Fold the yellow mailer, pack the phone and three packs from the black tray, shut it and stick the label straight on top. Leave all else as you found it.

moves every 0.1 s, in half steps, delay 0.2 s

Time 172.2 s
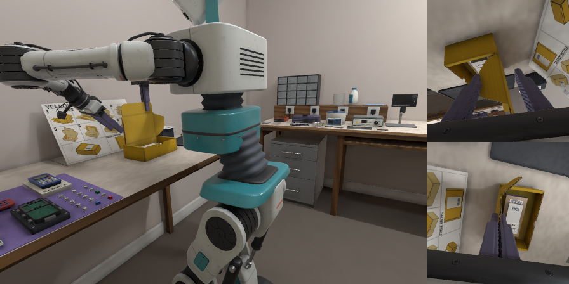C513 R416517531500600500587500450002e489464542 L395534490535571561417494555064e398478379

L512502530
L506500521
hold
hold
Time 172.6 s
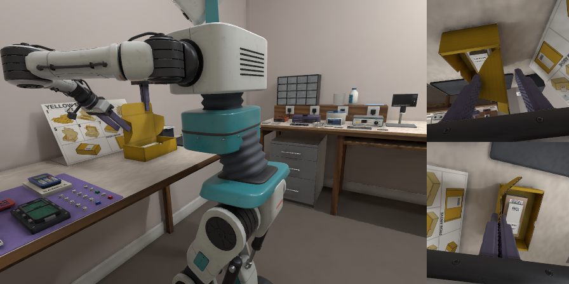C513 R416517531500600500587500450002e489464542 L399535496536571561414500550064e398478383

L500500500500500500462
hold
hold
hold
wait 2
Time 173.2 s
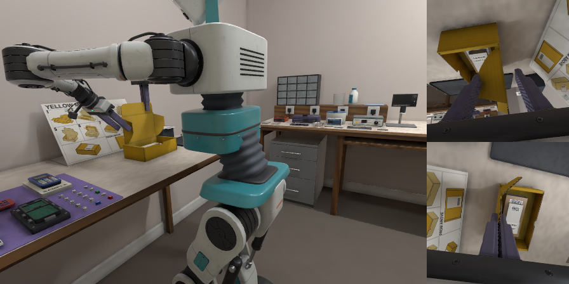C513 R416517531500600500587500450002e489464542 L399535496536571561414500550056e398478384

L501500504
L502500520
L505498536
L504498528
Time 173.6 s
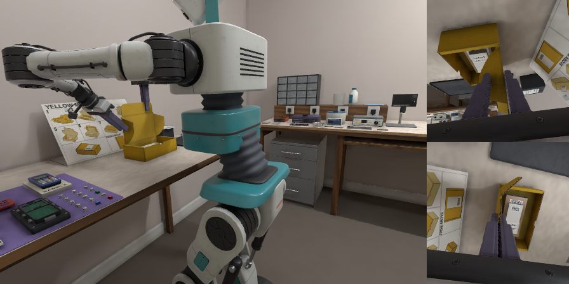C513 R416517531500600500587500450002e489464542 L400535496536571561414500550026e398478384

hold
hold
L500500502502498500473
hold
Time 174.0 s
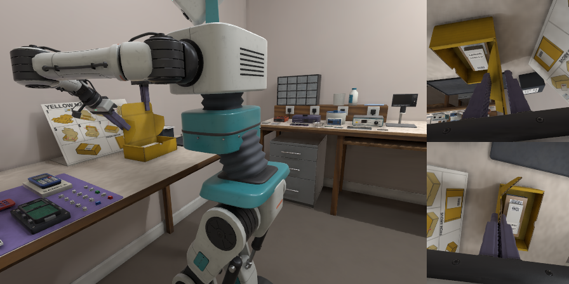C513 R416517531500600500587500450002e489464542 L400534501536571560414500551026e398478388

hold
hold
hold
hold
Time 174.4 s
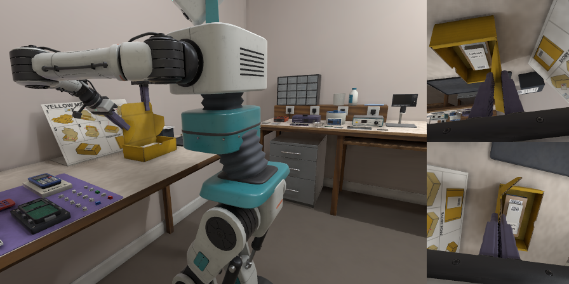C513 R416517530500600500587500450002e489464542 L400535501535571561413500550006e398478388

hold
hold
R500500500500500500538
hold
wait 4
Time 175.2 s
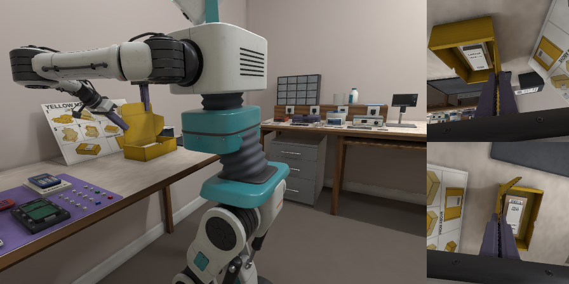C513 R416517530500600500587500451002e489464542 L400535501535571561413500550005e398478388

hold
hold
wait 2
R514498526
R535494568
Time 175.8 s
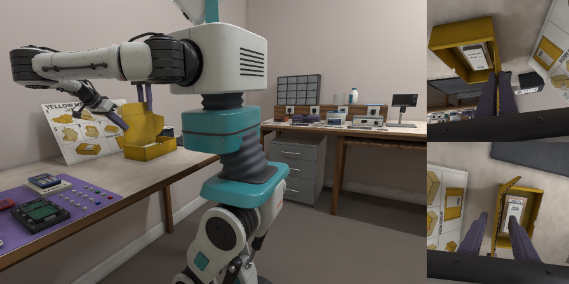C513 R416517530500600500587500451040e489464542 L400535501535571561413500550005e398478388

R546496595493498506524
R546506593479494515500
R539520580464490522500
R530528563457488527500
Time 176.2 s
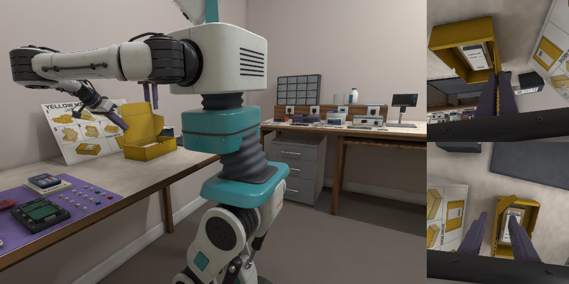C513 R422516543498600498587501451040e497465548 L400535501536571561413500550005e398478388

R520532549455486530500
R516536539454486532500
R504544509456486532500
R488556464460486533500
